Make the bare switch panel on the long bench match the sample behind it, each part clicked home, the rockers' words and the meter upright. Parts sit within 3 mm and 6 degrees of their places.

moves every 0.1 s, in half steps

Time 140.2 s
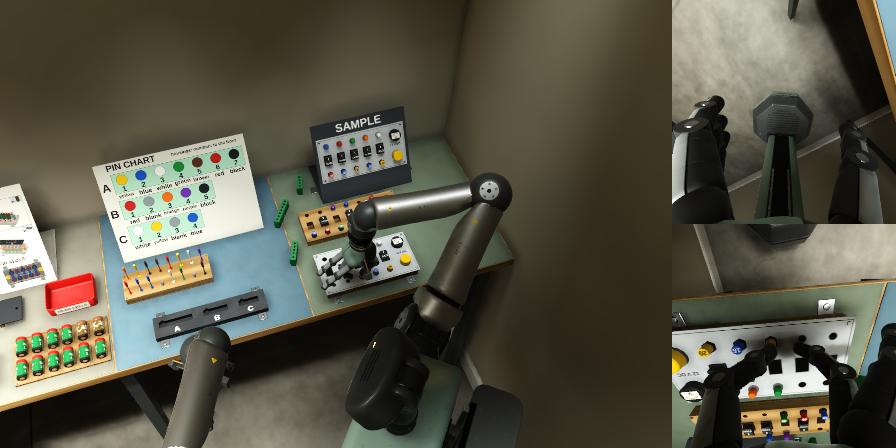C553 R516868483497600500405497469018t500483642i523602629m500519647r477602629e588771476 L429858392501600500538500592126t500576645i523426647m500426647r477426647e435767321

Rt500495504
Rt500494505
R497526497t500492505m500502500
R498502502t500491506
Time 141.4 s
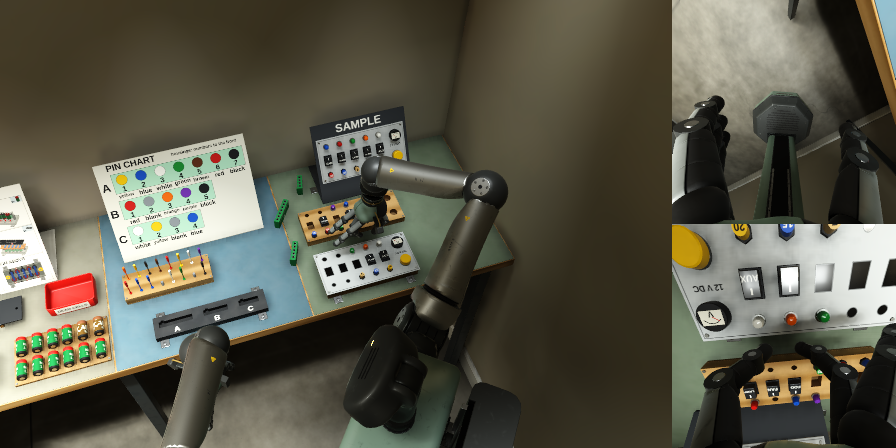C553 R524865520495600498405495468025t500478645i523603629m500520647r477602629e586769476 L429858392501600499538500592126t500576645i523426647m500426647r477426647e435767320

R529500599
R528500601
R525502596
R521514579
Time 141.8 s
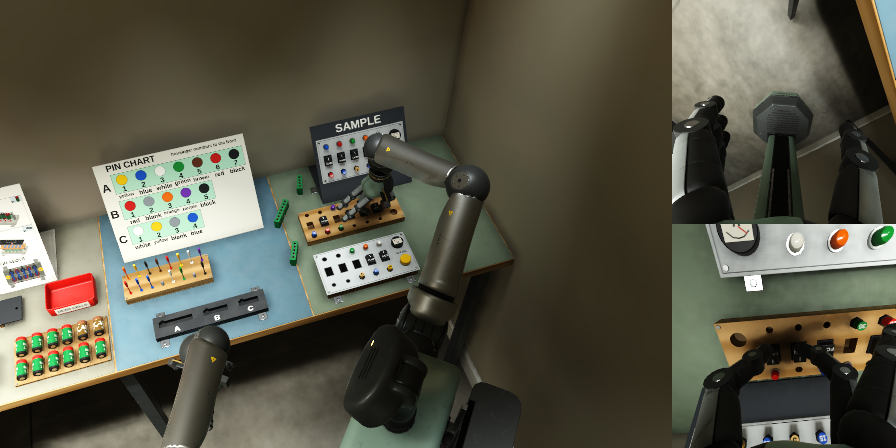C553 R530866541496600498405495468025t500478645i523603629m500520647r477602629e577771481 L429858392501600499538500592126t500576645i523426647m500426647r477426647e435767320

R516526557
R510530529
R504526509
R500514498
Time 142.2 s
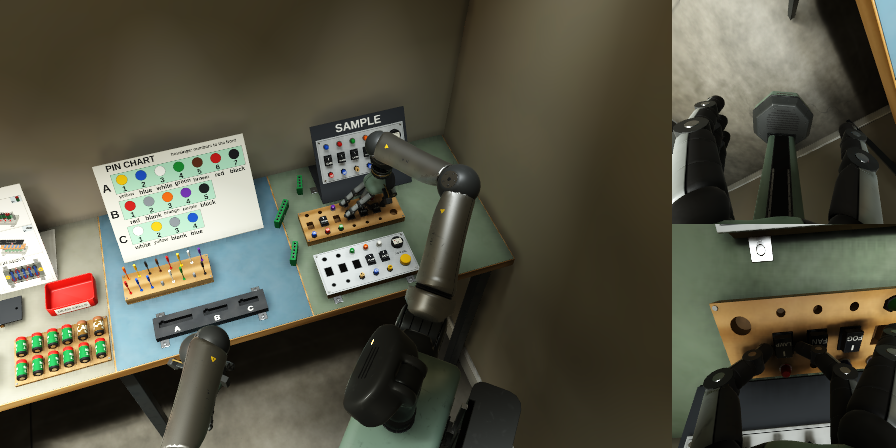C553 R532872548496600499405495468025t500478645i523603629m500520647r477602629e574776486 L429858392501600499538500592126t500576645i523426647m500426647r477426647e435767320

R501504496
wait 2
R501500496t500502500m500498500
Rt500505500m500495500
Rm500495500
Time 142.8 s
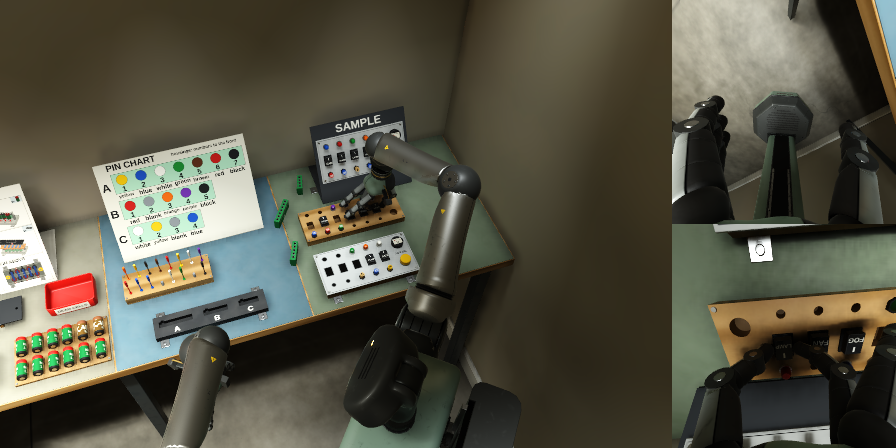C553 R532873547496600499405496468020t500480645i523603629m500517647r477602629e574776486 L429858392501600499538500592126t500576645i523426647m500426647r477426647e435767320

Rt500505500m500495500
Rt500504499m500494498
Rt500509496i500497503m500486494r500496503
Rt500515494i500494505m500478490r500494505
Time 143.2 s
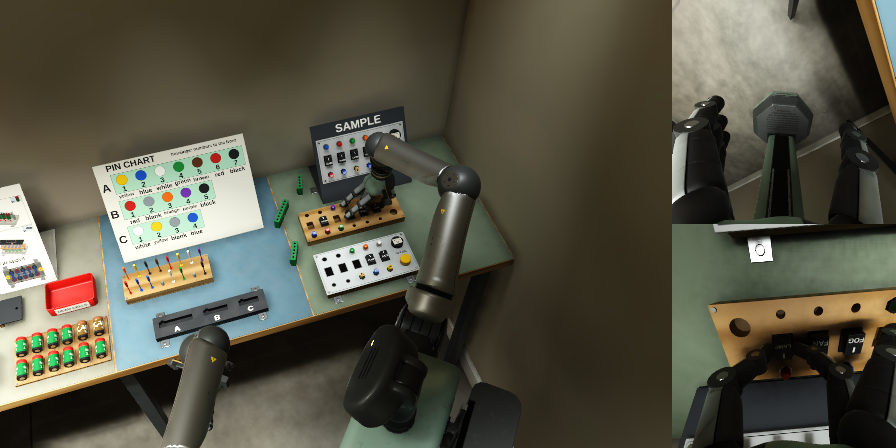C553 R532873547496600499405496468015t500482645i523601630m500515646r477600631e574776486 L429858392501600499538500592126t500576645i523426647m500426647r477426647e435767320

R500494498t500515493i500493505m500477489r500494505
R500474498t500515494i500494505m500477489r500494505e489484493
R501454494i500494505r500494505
R496444474i500493505r500493505
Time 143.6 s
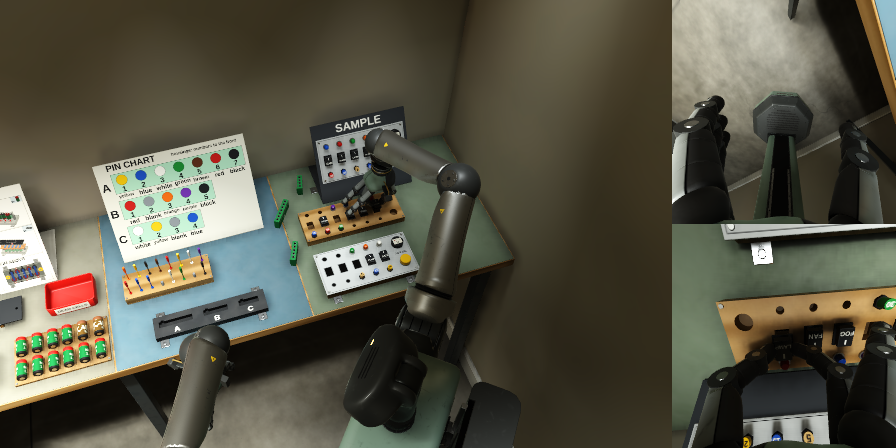C553 R532867547496600499405496469014t500483644i523594637m500515646r477593637e573773484 L429858392501600499538500592126t500576645i523426647m500426647r477426647e435767320

R488448454r500493504
R481464430
R477484413i500495503r500495503
R475496404i500494503r500493504
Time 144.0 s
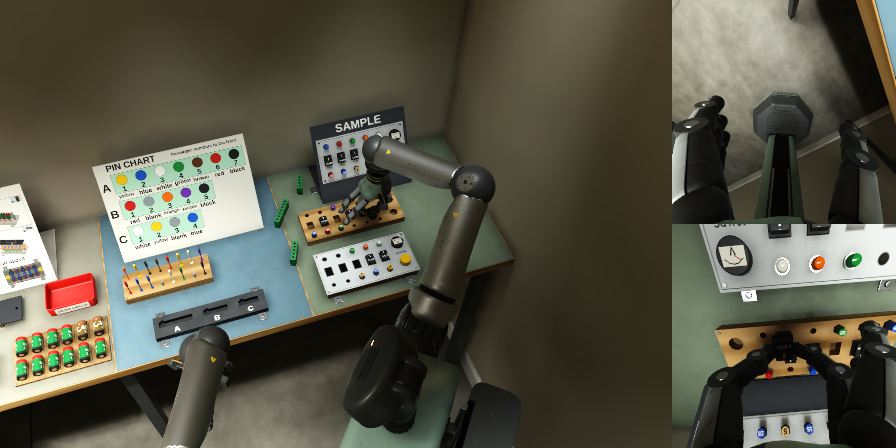C553 R527861531496600499405496468014t500483644i523587641m500515646r477586641e580768478 L429858392501600499538500592126t500576645i523426647m500426647r477426647e435767320

R473498402
R473500404i500496502
R472500406498500502500i500495502r500497501e519498488
R472498406
